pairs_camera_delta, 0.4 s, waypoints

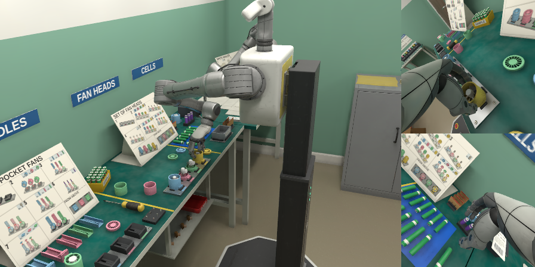R -16 -191 2185, 3 92 40, -99 -3 13, 56, tips 13 15 134, 25 87 136, 7 87 136, -11 43 71. L -16 98 1786, 4 92 40, 62 -33 71, 51, tips 13 -16 134, 26 -83 135, 7 -84 135, -11 -47 60. Base. Camera 863, -4 -92 -40

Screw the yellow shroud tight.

R: position x=+0 y=+0 z=-1 rotation rx=+0.5 ry=-0.2 rz=-0.5 grip=+1 thumb thumb_x=+0 thumb_y=+0 thumb_z=+0 index index_x=+0 index_y=+0 index_z=+0 middle middle_x=+0 middle_y=-1 middle_z=+0 ring ring_x=+0 ring_y=+0 ring_z=-1 | L: position x=+0 y=-2 z=-1 rotation rx=-1.7 ry=-47.0 rz=-20.0 grip=+7 thumb thumb_x=+0 thumb_y=+2 thumb_z=+0 index index_x=+0 index_y=-4 index_z=+0 middle middle_x=+0 middle_y=-4 middle_z=+0 ring ring_x=+0 ring_y=+2 ring_z=+5 | base forward=+0 left=-1 turn_left=+0.0
